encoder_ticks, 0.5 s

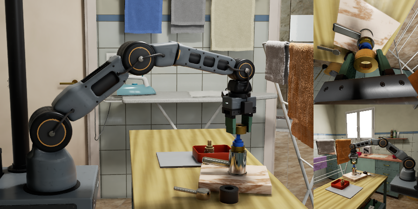R joints -14 46 58 0 76 -100, 629 139 180, 0 0 -100, 92 40 0, 49. Torso joints 505. Base. Camera 272 -1264 493, 7 98 -16, 100 -7 0
1892,2569,2705,2048,2917,912,49,505,0,0,2048

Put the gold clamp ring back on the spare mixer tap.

1892,2575,2726,2051,2889,910,39,505,0,0,2048
